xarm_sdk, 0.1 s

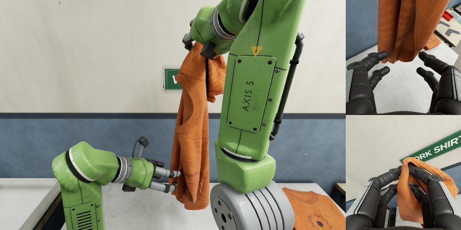R 579 -66 846, 95 17 -26, 2 -88 -48, 0, tips 19 -4 147, 18 11 147, -18 5 146, -18 -5 147. L 486 19 482, 47 -66 -59, -69 -69 22, 58, tips 18 37 147, 18 -37 146, -18 -37 147, -18 37 146. Base. Head 0 26. Camera 126 0 862, 90 0 -44, 0 -100 0
right.set_servo_cartesian([579.3, -65.6, 845.5, -118.1, -56.9, -56.0])
right.set_gripper_position(0)
right.move_thumb(19.0, -3.7, 146.8)
right.move_index(18.4, 11.1, 147.1)
right.move_middle(-18.4, 5.3, 146.5)
right.move_ring(-18.4, -4.9, 147.3)
left.set_servo_cartesian([485.7, 19.4, 481.5, 159.3, -50.8, -28.7])
left.set_gripper_position(389)
left.move_thumb(18.2, 36.6, 146.6)
left.move_index(18.4, -37.1, 146.4)
left.move_middle(-18.4, -36.7, 146.5)
left.move_ring(-18.4, 36.8, 146.4)
base.move(0.0, 0.0, 0.0)
head.move(0.0, 25.9)

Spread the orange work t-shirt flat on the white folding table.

right.set_servo_cartesian([579.0, -65.6, 845.8, -118.2, -57.0, -55.9])
right.move_thumb(18.8, 29.0, 123.6)
right.move_index(18.4, -35.3, 112.6)
right.move_middle(-18.4, -37.5, 111.6)
right.move_ring(-18.4, 40.0, 110.3)
left.set_servo_cartesian([484.7, 20.7, 482.9, 149.2, -46.4, -15.4])
left.set_gripper_position(344)
left.move_thumb(18.2, 32.1, 145.6)
left.move_index(18.4, -30.5, 145.4)
left.move_middle(-18.4, -30.2, 145.5)
left.move_ring(-18.4, 30.8, 145.4)
base.move(0.2, 0.0, 0.0)
